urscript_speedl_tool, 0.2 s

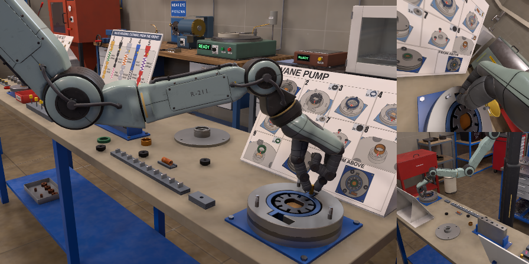R 242 359 744, 0 100 0, 100 0 -8, 0, tips 20 45 148, 22 67 150, 8 54 76, -14 52 67. Base. Camera 430, 0 31 95, 100 0 0

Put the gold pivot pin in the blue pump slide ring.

speedl(in_tool([-0.003, 0.002, 0.011, 0.00, 0.00, 0.00]), a=5)
rq_move(255)
set_thumb([0.000, 0.000, 0.000])
set_index([0.000, 0.000, 0.000])
set_middle([0.000, 0.000, 0.000])
set_ring([0.000, 0.000, 0.000])
set_base([0.000, 0.000, 0.00])
